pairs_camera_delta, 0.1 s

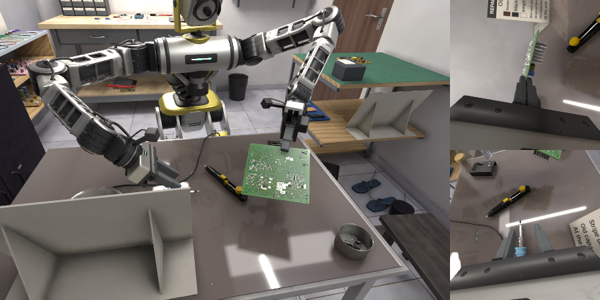R -129 76 646, 66 50 56, 26 56 -79, 38. L 155 -4 654, -32 77 -54, 7 59 80, 1. Base. Camera 1242, 3 -82 -57

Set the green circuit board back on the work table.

R: position x=-2 y=+0 z=+0 rotation rx=-0.1 ry=+0.1 rz=+0.0 | L: position x=-2 y=+0 z=-1 rotation rx=-0.2 ry=+0.0 rz=+0.1 grip=-1 | base forward=+0 left=+0 turn_left=-3.7
